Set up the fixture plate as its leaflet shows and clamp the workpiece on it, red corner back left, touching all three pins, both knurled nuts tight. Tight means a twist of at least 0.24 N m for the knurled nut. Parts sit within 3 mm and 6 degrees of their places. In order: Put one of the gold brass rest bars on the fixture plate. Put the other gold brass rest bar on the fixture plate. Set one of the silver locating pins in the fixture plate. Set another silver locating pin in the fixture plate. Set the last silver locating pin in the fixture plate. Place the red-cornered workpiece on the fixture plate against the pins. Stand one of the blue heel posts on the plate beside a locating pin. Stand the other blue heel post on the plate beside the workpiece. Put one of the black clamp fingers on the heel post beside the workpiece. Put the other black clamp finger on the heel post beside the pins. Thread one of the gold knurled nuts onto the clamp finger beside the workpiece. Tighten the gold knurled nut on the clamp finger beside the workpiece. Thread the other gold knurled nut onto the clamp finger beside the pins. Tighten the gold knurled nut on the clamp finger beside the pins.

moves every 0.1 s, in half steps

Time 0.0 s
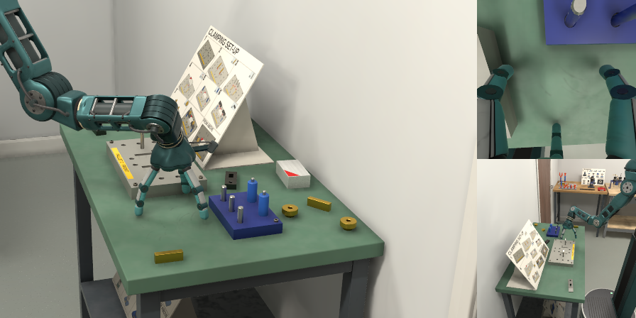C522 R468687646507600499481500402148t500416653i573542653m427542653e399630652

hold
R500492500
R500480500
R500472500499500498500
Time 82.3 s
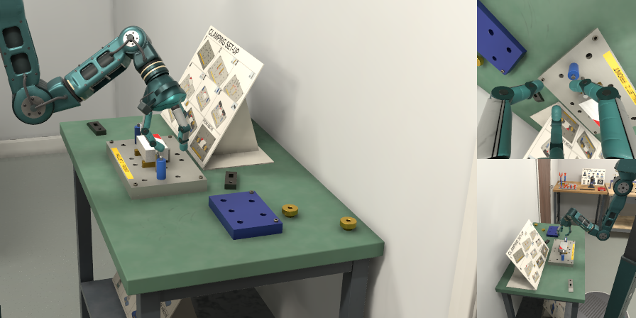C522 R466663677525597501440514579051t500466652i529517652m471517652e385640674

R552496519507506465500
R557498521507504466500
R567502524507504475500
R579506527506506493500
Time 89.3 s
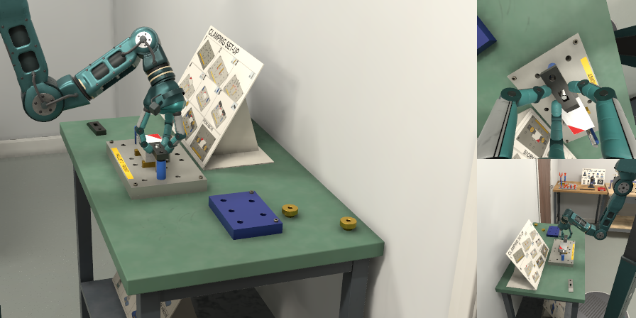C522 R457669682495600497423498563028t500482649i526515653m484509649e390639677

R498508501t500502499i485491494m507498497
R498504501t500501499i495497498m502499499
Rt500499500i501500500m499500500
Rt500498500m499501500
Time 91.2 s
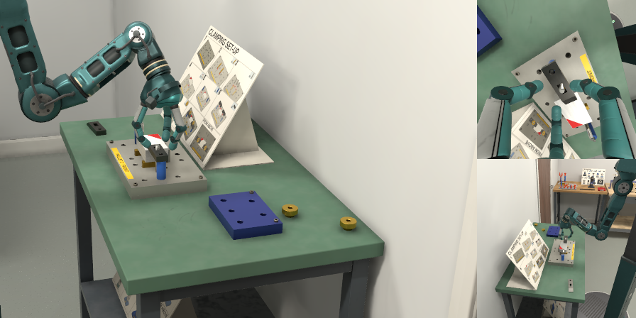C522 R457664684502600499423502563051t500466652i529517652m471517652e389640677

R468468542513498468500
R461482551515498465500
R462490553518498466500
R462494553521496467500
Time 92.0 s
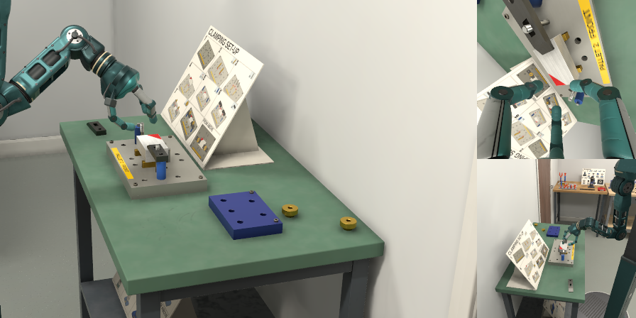C522 R442659708546584529426519564051t500466652i529517652m470517652e361640660

R463502555532494478500
R462502558533494481500
R460502563534492488500
R457502573532488497500
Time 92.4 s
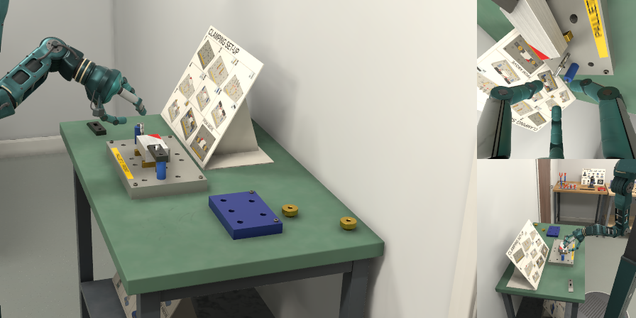C522 R433659722554568550424513564051t500466652i529517652m470517652e359638648

R451502584527486508500
R449502589516486517500
R449500589504488524500
R453498583493488529500
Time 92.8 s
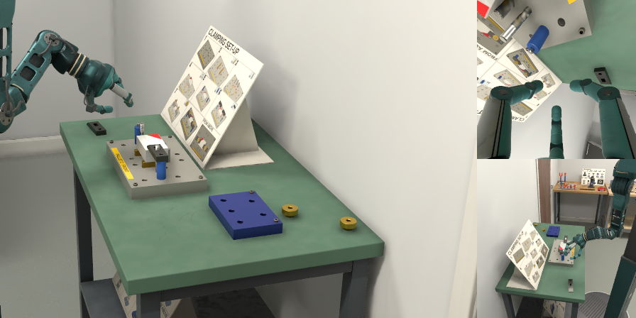C522 R422659741539570560418497557051t500466652i529517652m470517652e366640654

R457500577483490531500
R459502576476492530500
R457506577472492527500
R457520577469494524500
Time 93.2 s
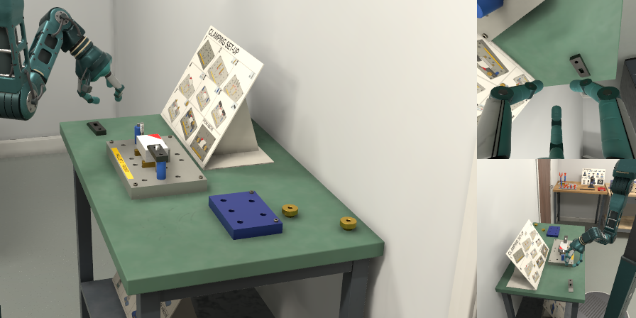C522 R412661757520586548417489554051t500466652i529517652m470517652e373641679

R457536577467496521500
R463556566466496517500
R472572551467496514500
R484570529476498510500
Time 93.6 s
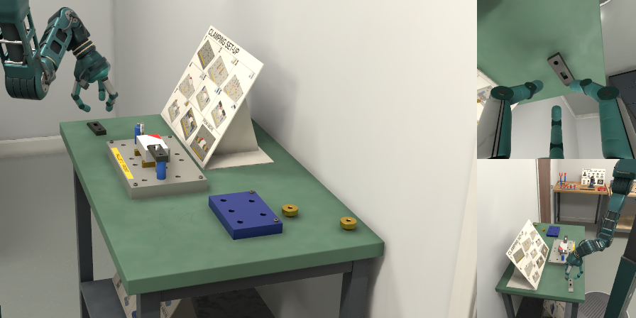C522 R405674770508596525416493554051t500466652i529517652m470517652e376636700

R496554511485498504500
R500528500
R499508498498500501500
R499500498
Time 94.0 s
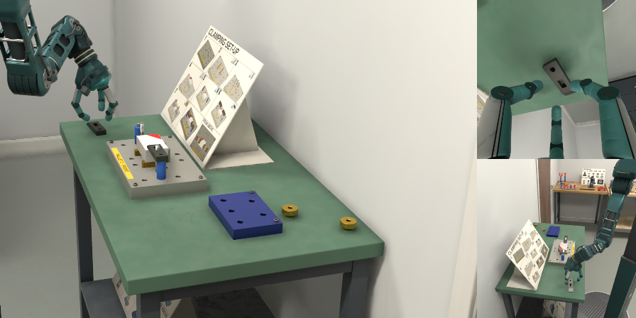C522 R404680770507598520416495554051t500466652i529517652m470517652e376635704

hold
R500502500498500501500
R501510502493500503500
R502520504485500504500
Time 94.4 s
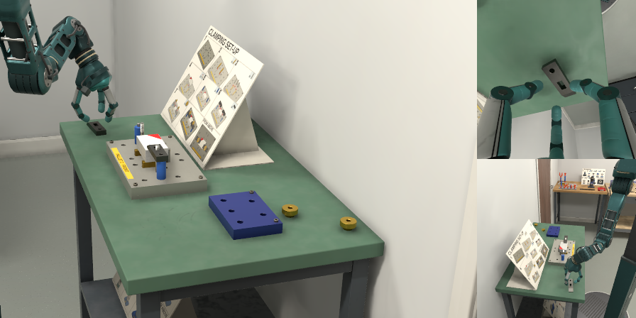C522 R404681770505598517416495554051t500466652i529517652m470517652e377634705

R502526504477500508500
R502530504475500508500t500502500i498499500m502499500
R502530504481500506500t500504500i496498500m504498500
R501526502488500503500t500507500i494497500m506496500
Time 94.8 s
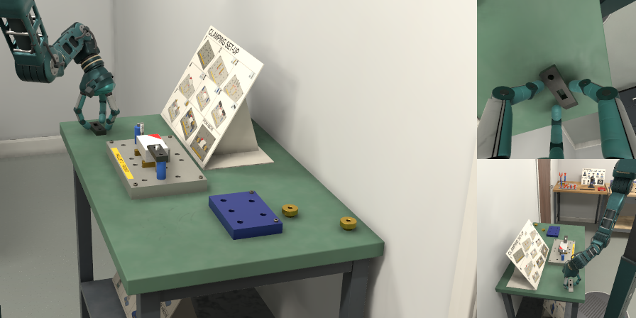C522 R405688771500600501416500555046t500469652i527516652m473516652e379630714

R500514500t500504500i496498500m504498500
Rt500504500i496498500m504498500
Rt500504500i501500500m504498500
Rt500508497i489494496m511494496
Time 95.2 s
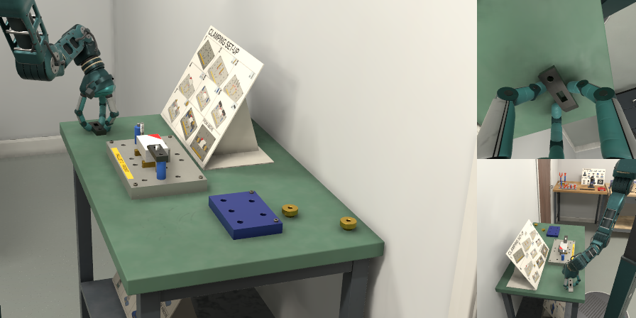C522 R405689771500600500416500555038t500473652i525515652m477514652e379629715

Rt500516493i478488489m521488489
Rt500520490i471484484m526485484
R500498500t500516492i474485486m521488487
R500492500503502501500t500512495i474485487m517490490
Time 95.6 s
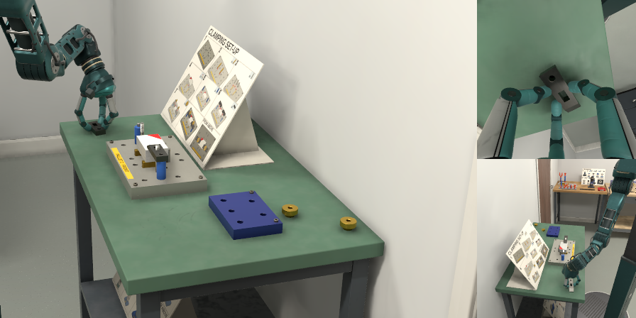C522 R405689770500600500416500555026t500483648i526515652m486508648e379629715

R498480510513508501500t500508496i475486488m514492492
R493468518529518503500t500506498i476486489m511494494
R485468515546538506500t500504498i477487489m509495495
R478472505556556513500t500503498i479488490m507496496
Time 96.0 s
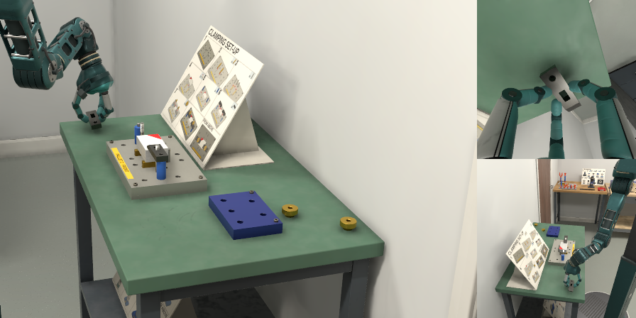C522 R402683774500597526430481569026t500483648i527515653m486508648e379632709

R476476495555564518500t500502499i480489491m506497497
R479476487553568521500t500501499i481489492m505497497
R484478483548570525500
R487478480541572530500i482489492
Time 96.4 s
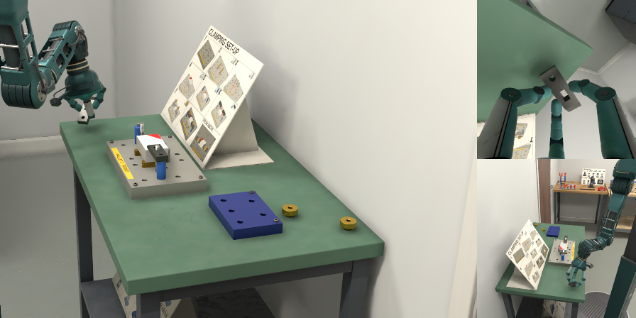C522 R398678772508581559476444579026t500482648i527516653m486508648e376639692

R490476476534572533500
R494476472528572536500t500502499i481489492
R496478471522572536500
R496478471518572538500t500503499
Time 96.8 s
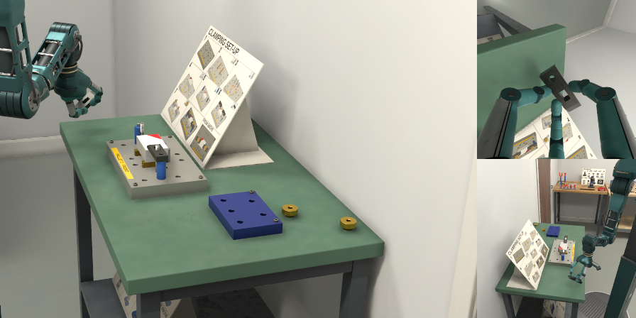C522 R397673767523572566533431564026t500482648i527516653m486508648e374641681

R498478475514572542500
R497478477510572544500
R495476483504572546500
R493474488502572549500t500502499
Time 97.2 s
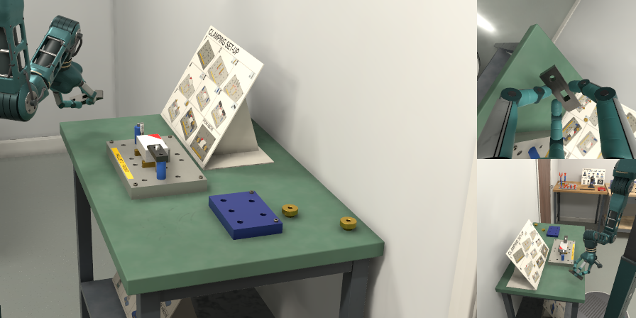C522 R396668762532577555580447528026t500482649i527516653m486508648e374641678

R488472492499570553500
R483470496493570555500i482489492
R476466499486566558500
R472462501484560559500
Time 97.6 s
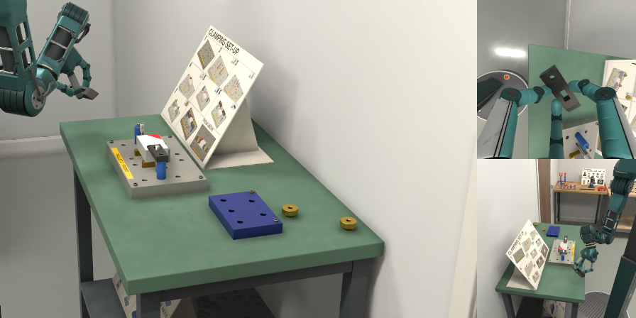C522 R391661761519592535598486484026t500482649i527516653m486508648e377640684

R474468500484546548500
R480476500486532534500
R488486498493516518500
Rm504498497
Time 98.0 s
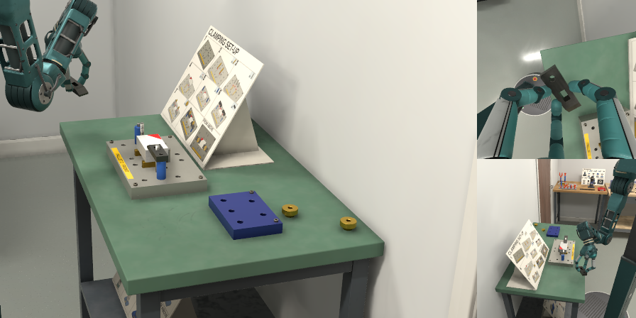C522 R387657761504597525593505465026t500482649i527516653m486508648e380639690

hold
Rm504497498
Ri481489492m505497498
Rt500503499i480489491m506496497
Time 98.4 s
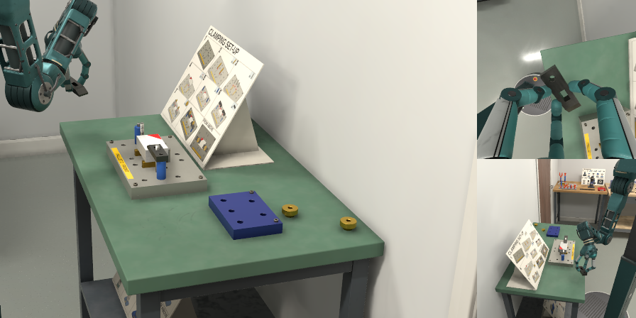C522 R387657761504597525594505465027t500482649i527516653m486508648e380639689

B500500497
B501500487
Rt500502499i481489492m505497497 B502500473
B503500460
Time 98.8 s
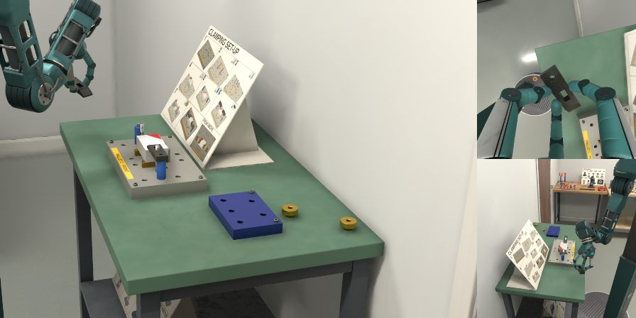C522 R392657759506597525591505460026t500482649i527516653m486508648e381639688

R503498497i482490492m504497498 B504500449
R503498497500502500500t500501499 B504500439
B504500433
B504500428
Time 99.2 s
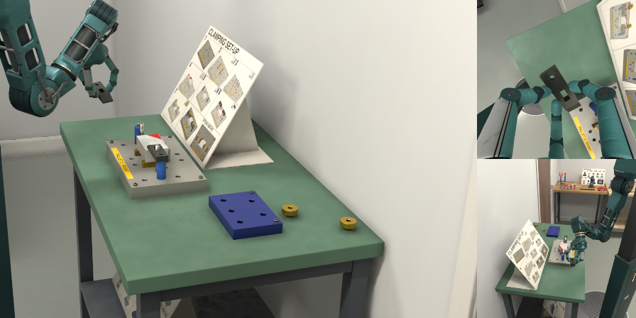C522 R410657748511597523582505442027t500482649i527516653m486508648e384639682

Rt500502499i481489492 B504500427
R500498500t500503499m506497497 B504500428
Ri480489491 B504500431
B503500439
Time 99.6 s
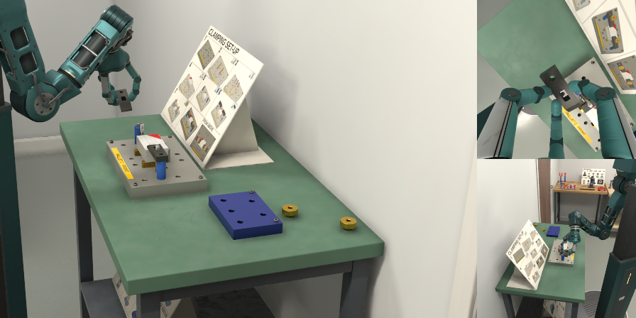C522 R426657734515597520568505427026t500482649i527515653m486508648e386639674

B502500448
Ri481489492 B502500459
Rt500502499 B501500472
R498498501i482489492m505497498 B500500486
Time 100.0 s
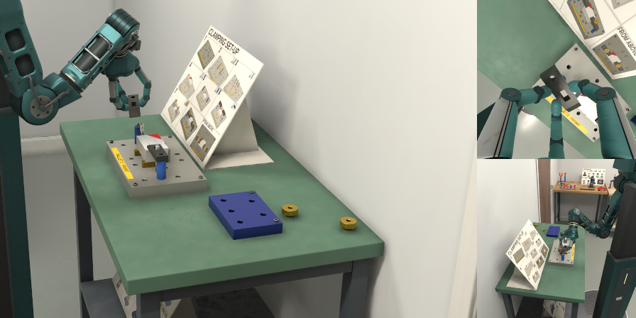C522 R432657725517597519559505420026t500482649i527516653m486508648e387639670

R497498503 B504500501
B515500518
B529501538
R506500493 B542502557
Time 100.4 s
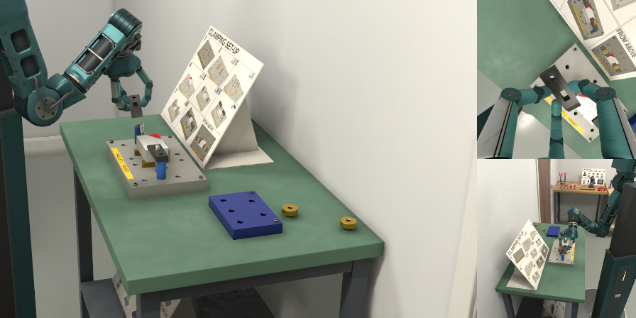C522 R433657725517597519564504423026t500482649i527516653m486508648e391639666

R508500492503498501500 B552503568
B558504574
Rt500501500i483490493m504498498 B560505578
B557505575
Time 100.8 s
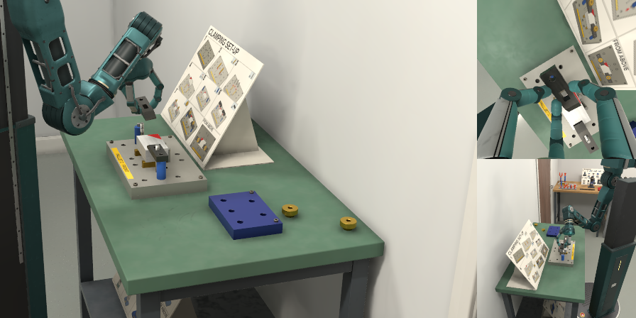C522 R440657721512597523579505439027t500482649i527516653m486508648e409639656

B551505566
Rm503498498 B543504553
Rt500501499i484491493 B531503537
Ri484491494m502499499 B518502519
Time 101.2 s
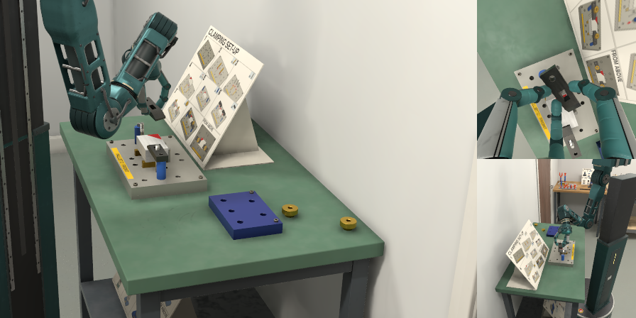C522 R444657720508597525587506451027t500482649i527516653m486508648e424639651

R496498500t500500499
Rm503498499
Rt500502500i483490493m504498498
Rt500503499i481489492m506497497
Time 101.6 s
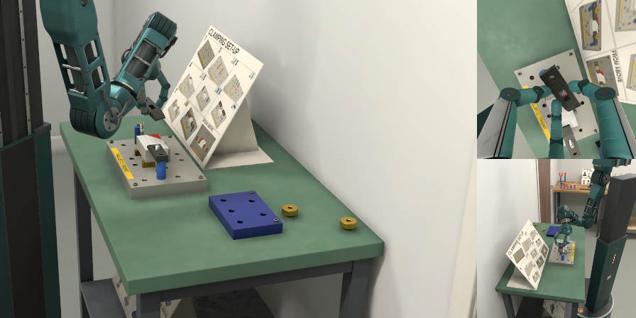C522 R444657721508597525587505451027t500482649i527515653m486508649e425639651

Rt500504498i480489491m507496496
Rt500503498m506497496
Rt500502499i482489492m505497497
hold
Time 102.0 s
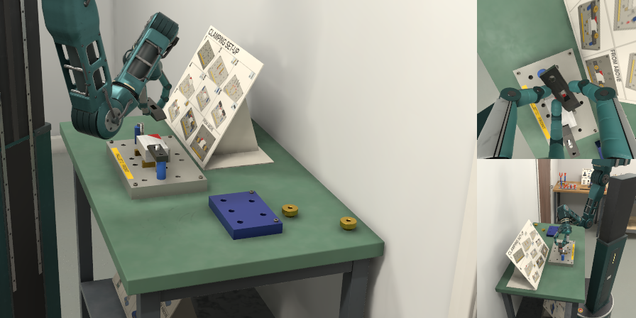C522 R445657720508597525587505451027t500482649i527515653m486508648e425639651

Rt500503499i481489492m506497497
hold
R493498499504504500500 B500500500
R479494496513512499500
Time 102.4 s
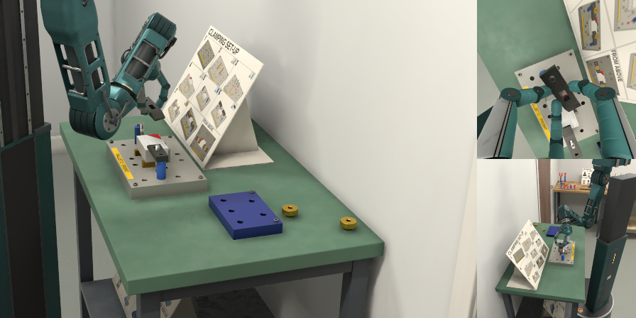C522 R443657720509596527586506449027t500482649i527515653m486508648e425639650

R469498494508516499500
R470508496493516503500
R478516501478514509500
R492516506470512511500
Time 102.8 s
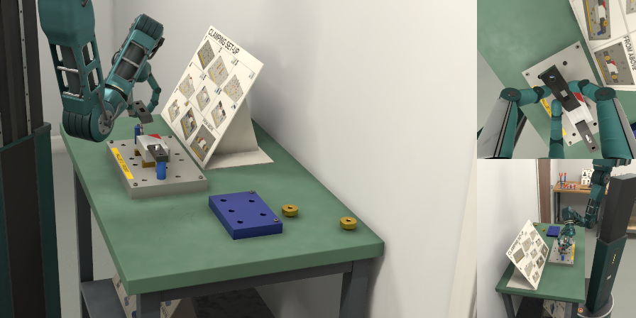C522 R437660719508598517579505439027t500482649i527515653m486508648e422640648

R501516506469508509500t500502499m505497497
R502514504475504507500
R500510500485502504500i482489492
hold
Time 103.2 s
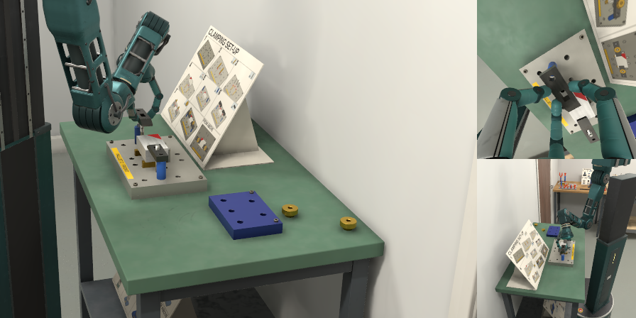C522 R438663720504600501577498436027t500482649i527515653m486508648e425638656

Rt500503499i481489492
R499498498m506497497
hold
R500500500501504497500
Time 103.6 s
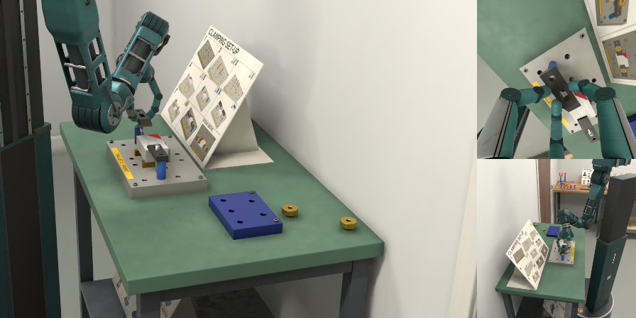C522 R438663720504600502577498436027t500482649i527515653m486508648e425638656

R500502500501508493500m505497497
R497504499501506491500t500502499i482490492
R497506499
R500508500
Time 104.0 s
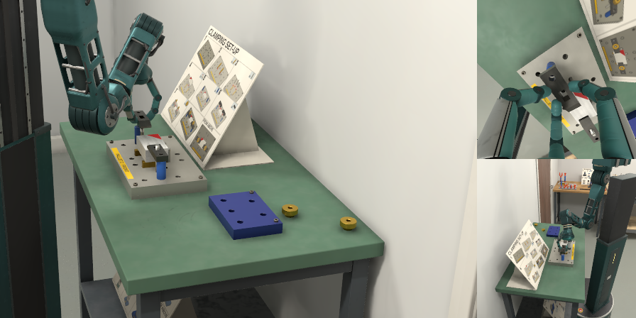C522 R437664720508600502574495433027t500482649i527515653m486508648e423639654

R500508500
R500506500
hold
hold
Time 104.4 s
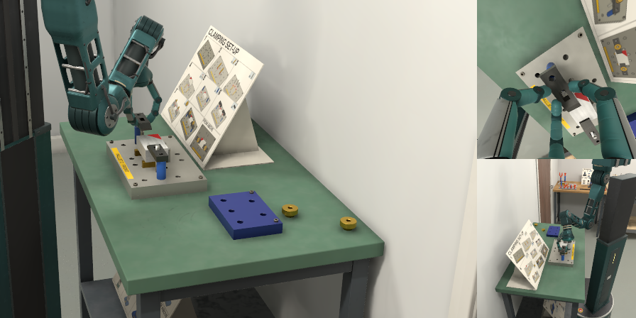C522 R438665720508600502574495433027t500482649i527515653m486508648e423639654

hold
R500506500
R500514500
R500516500
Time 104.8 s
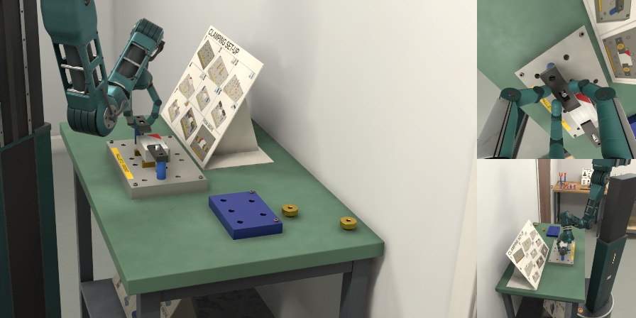C522 R437667720508600502574495433027t500482649i527515653m486508648e423639653

R500512500
R500508500
R500508500
Rt500498501i487492495m500500499
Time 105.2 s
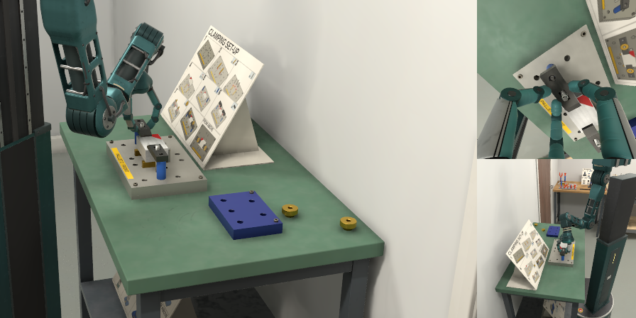C522 R438670720508600502574495433027t500482649i527515653m486508648e422639652

Rt500491503i495497498m492505503
Rt500486503i501501499m486508504
R499500498t500486503i502501500m486508504
R499500498t500490502i503502500m489506503
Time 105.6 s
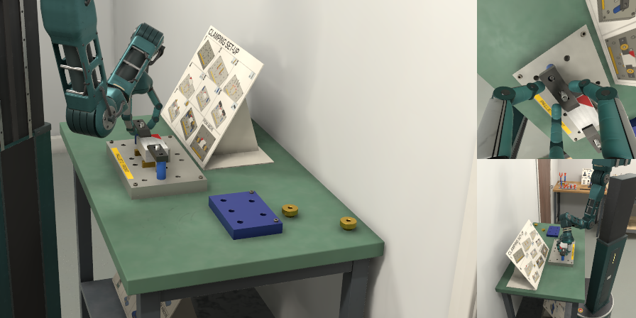C522 R438670720508600502574495433047t500468652i528516652m473515652e422639652

Rt500497501m496502501
Ri501500500
hold
hold
R505476507504502498500t500503499i498499499m503498499
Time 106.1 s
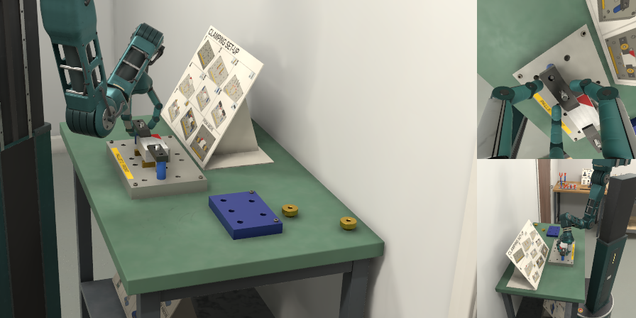C522 R438669720508600502574495433051t500466653i529517653m471517653e422639652

R511454510507502497500t500506498i493496498m507496498
R527450497509506496500t500502499i498499499m502499499
R546462480511508491500t500504499i495497499m505497499
R566486461514490477500t500498501i502501501m498501501
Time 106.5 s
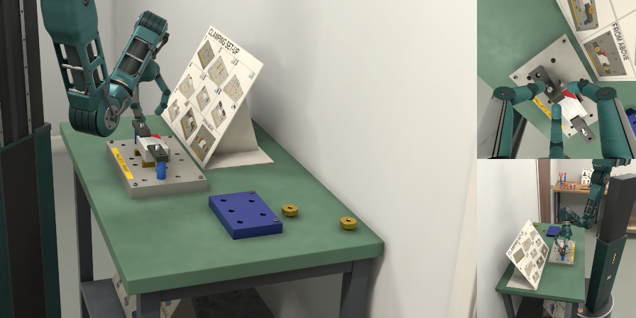C522 R445660718515598510572496431041t500471651i525514651m476514651e424639652

R580506448517468462500
R584512442516452452500
R582508443514444446500
R574504449510440443500
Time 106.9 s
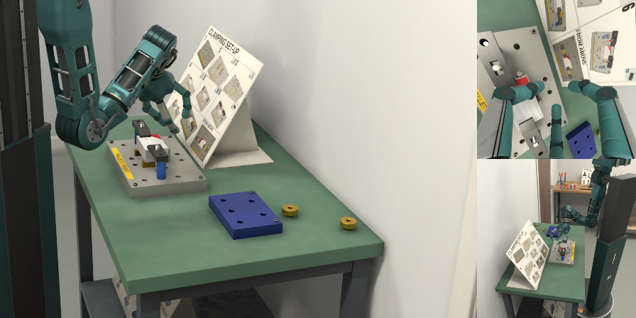C522 R464662707540586532587474459045t500469652i527516652m474515652e419641640

R566502456508438442500
R561498465502438445500
R557498471498438444500
R557500476492440447500
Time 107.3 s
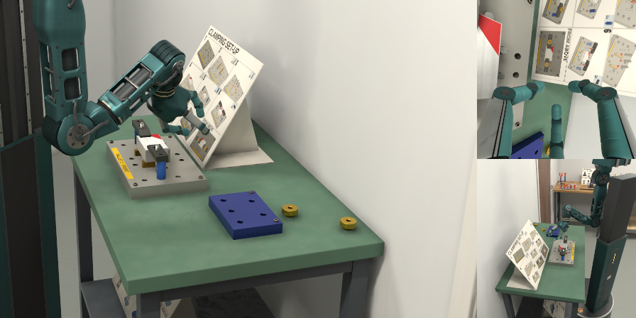C522 R477661700551566555580439498045t500469652i527516652m473515652e414642633

R559502479487442449500
R561506480481442450500
R563510479475444452500
R567516473468444457500
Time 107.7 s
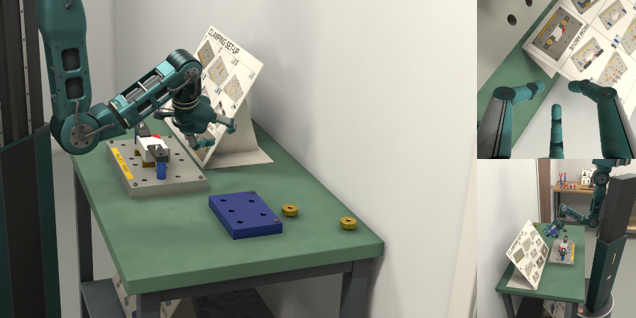C522 R491662695546557568546419537045t500469652i527516652m473515652e417642635

R571522467464442461500
R572530460457442466500
R573534451451444473500
R571534441446446480500
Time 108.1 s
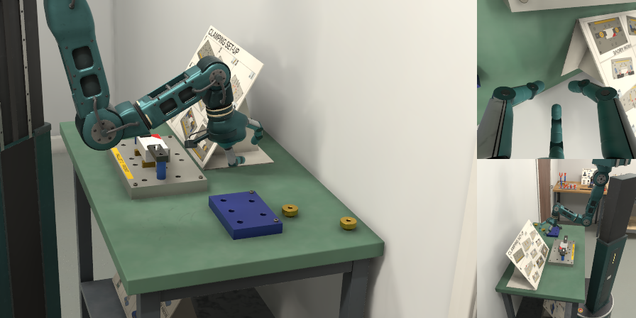C522 R506669685531570564504432573045t500469652i527516652m473515652e429640639

R569534433442446488500
R564530425442448497500
R557526419441452504500
R552518413440454508500
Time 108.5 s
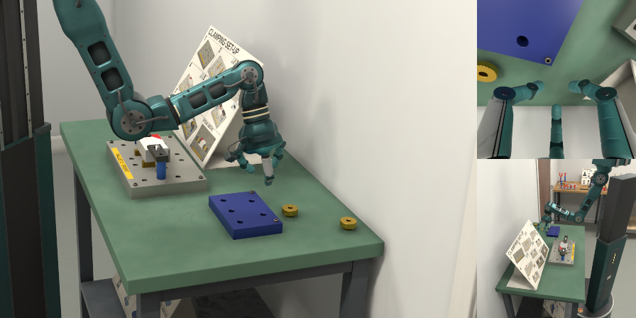C522 R518676667511592537471467590046t500469652i527516652m473515652e444636643

R548510410445460513500
R553502416452480510500
R557496430460498504500
R543502449470504502500
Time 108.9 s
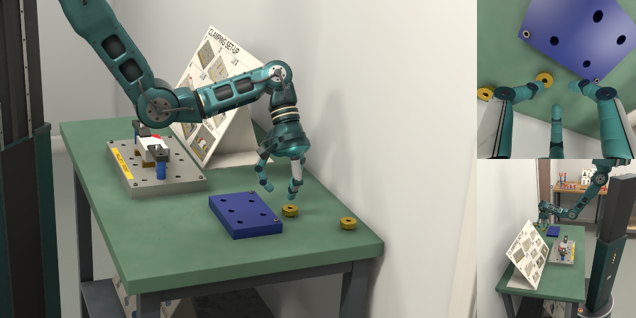C522 R529677649501600507461494592046t500469652i527516652m473515652e457629645

R525510467481504502500
R510508483490504502500
hold
hold
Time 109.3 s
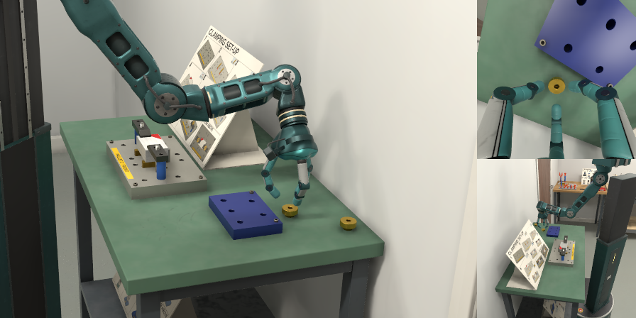C522 R531678645499600500463500593046t500469652i527516652m473515652e461627646

hold
hold
R501520502
R503540501t500503500i498499500m502499500
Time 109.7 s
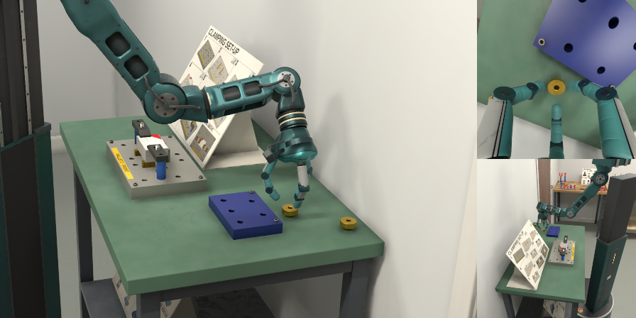C522 R531681646499600500463500593046t500469652i527516652m473515652e461627646

R501546502499498498500t500505500i496498500m504498500
R501538502t500505500
R500522500t500504500i496498500m503498500
Rt500505498i494497498m506496498
